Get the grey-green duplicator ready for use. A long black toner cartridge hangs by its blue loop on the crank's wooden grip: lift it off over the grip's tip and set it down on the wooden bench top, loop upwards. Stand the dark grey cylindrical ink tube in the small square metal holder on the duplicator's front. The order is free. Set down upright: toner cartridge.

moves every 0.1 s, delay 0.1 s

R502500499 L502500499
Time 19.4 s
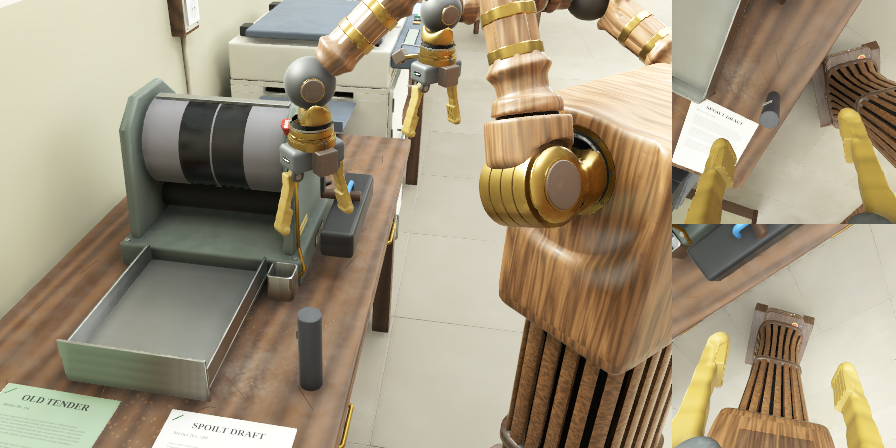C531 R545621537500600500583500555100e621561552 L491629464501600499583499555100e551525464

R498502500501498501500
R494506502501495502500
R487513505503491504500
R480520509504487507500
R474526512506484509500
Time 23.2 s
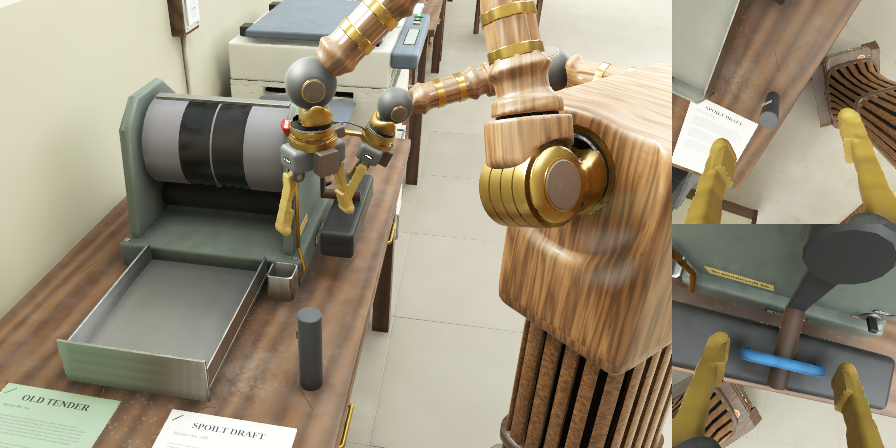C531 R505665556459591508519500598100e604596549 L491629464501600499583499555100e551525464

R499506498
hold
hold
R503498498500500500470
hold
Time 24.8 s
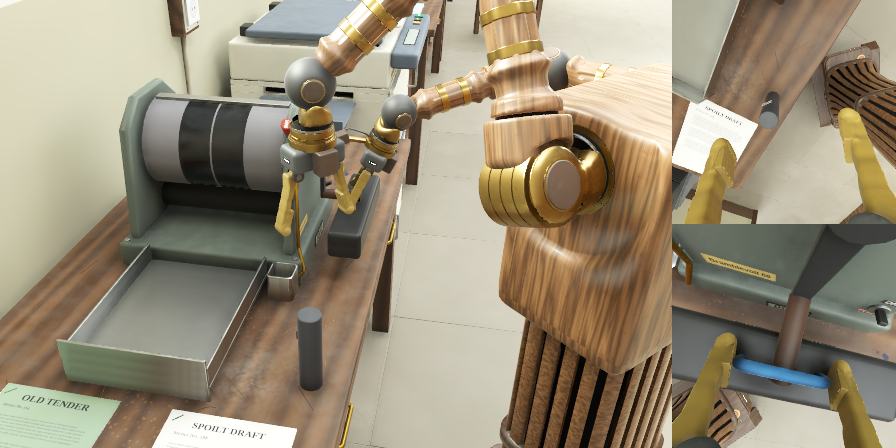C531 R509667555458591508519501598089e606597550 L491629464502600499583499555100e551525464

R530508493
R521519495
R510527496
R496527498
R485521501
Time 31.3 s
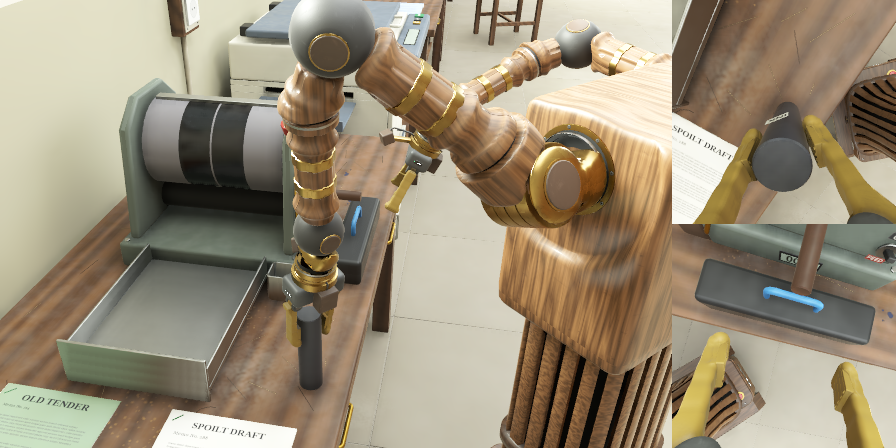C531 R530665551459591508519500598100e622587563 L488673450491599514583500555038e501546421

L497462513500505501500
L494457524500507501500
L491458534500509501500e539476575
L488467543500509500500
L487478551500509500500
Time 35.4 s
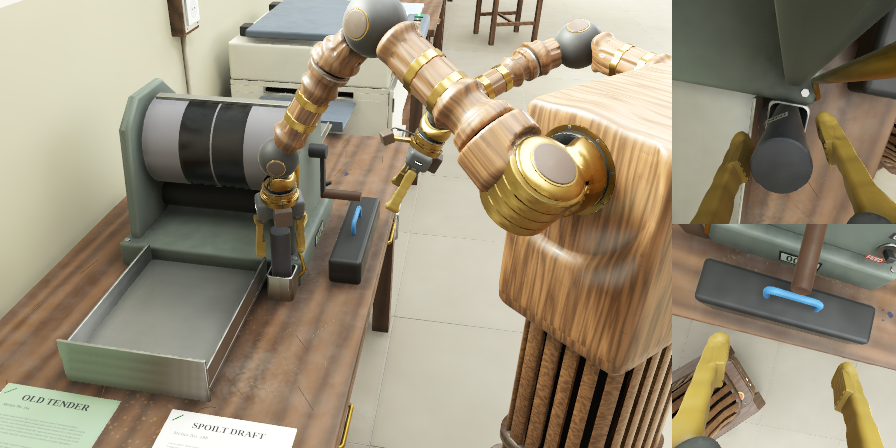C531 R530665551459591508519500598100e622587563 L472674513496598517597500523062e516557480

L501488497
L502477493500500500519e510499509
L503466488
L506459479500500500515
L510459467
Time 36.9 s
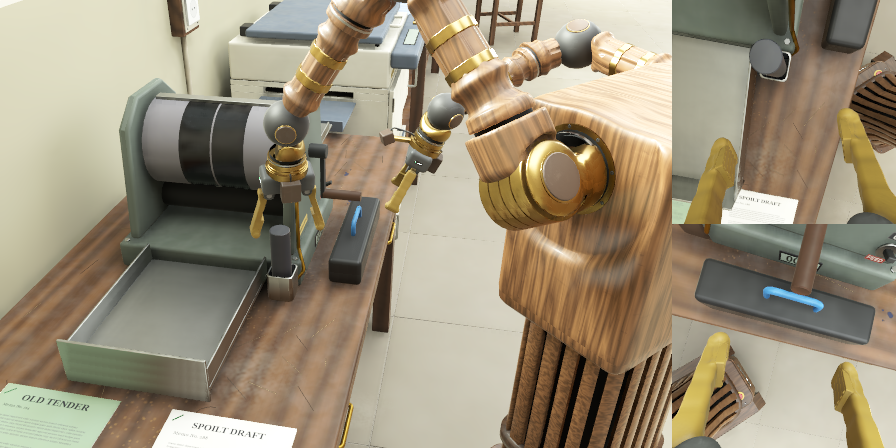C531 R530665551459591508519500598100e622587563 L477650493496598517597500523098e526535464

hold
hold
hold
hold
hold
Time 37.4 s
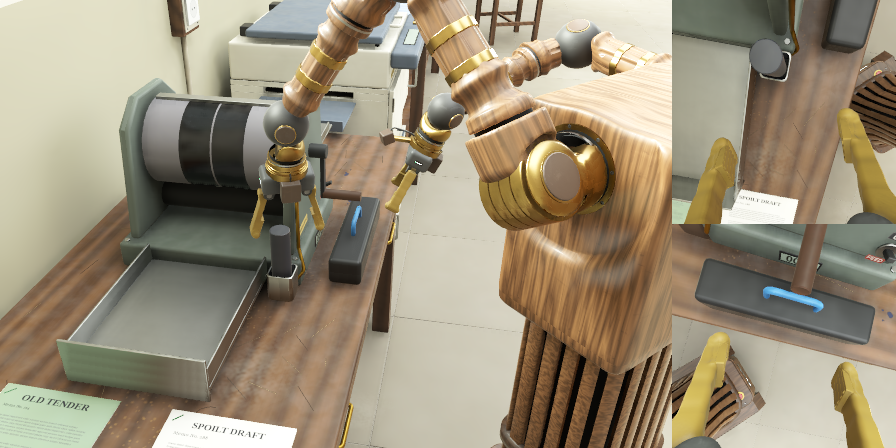C531 R530665551459591508519500598100e622587563 L477650493496598517597500523098e526535464

hold
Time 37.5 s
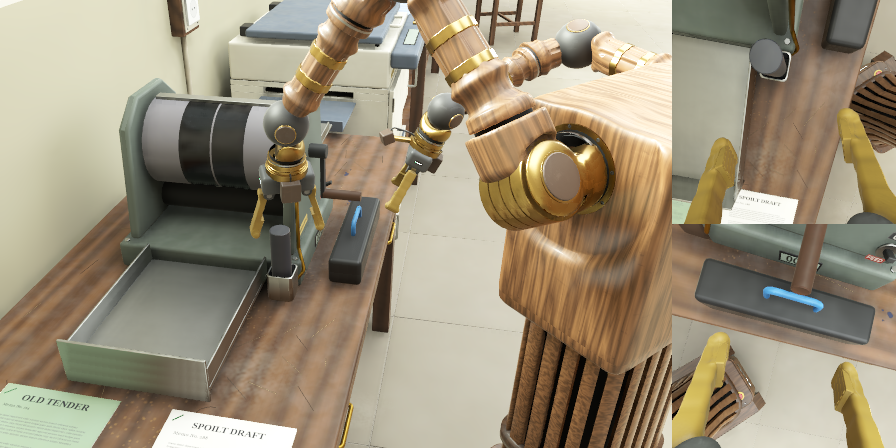C531 R530665551459591508519500598100e622587563 L477650493496598517597500523098e526535464

hold
hold
hold
hold
hold
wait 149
done
